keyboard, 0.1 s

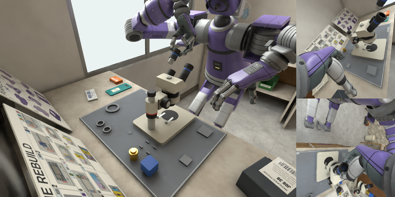R 122 218 700, -51 70 -50, 85 49 -18, 30, tips 15 24 124, 24 68 125, 7 68 125, -10 44 56. L 266 299 424, 0 100 0, 100 0 7, 96, tips 15 16 121, 21 -110 122, 4 -110 123, -13 -111 119. Base. Camera 514, -1 55 83, 100 1 0

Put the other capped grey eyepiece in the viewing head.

R> d5 f4 s2 q1 j1 x15 L> x1
